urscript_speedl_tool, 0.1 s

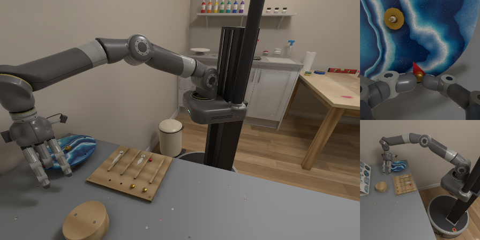R -462 429 428, -2 100 -3, 76 -1 -65, 5, tips 0 -17 158, 30 111 168, 0 12 160, -30 111 167. Base. Camera 486, 1 50 86, 100 -1 0

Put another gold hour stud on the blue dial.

speedl(in_tool([-0.002, 0.000, -0.006, 0.00, 0.00, 0.00]), a=5)
rq_move(251)
set_thumb([0.000, 0.000, 0.000])
set_index([0.000, 0.000, 0.000])
set_middle([0.000, 0.021, 0.005])
set_ring([0.000, 0.000, 0.000])
set_base([0.000, 0.000, 0.00])
